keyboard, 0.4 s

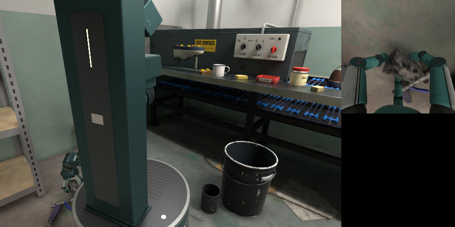R -575 854 946, 0 100 1, 70 1 -72, 55, tips 0 -34 151, 34 20 152, -29 17 151. Base. Camera 910, 1 35 94, 100 -3 0

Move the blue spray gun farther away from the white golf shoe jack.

> a10 f22 s15 q1 x15 thumb 0 -3 1 index 4 2 3 middle -4 1 3
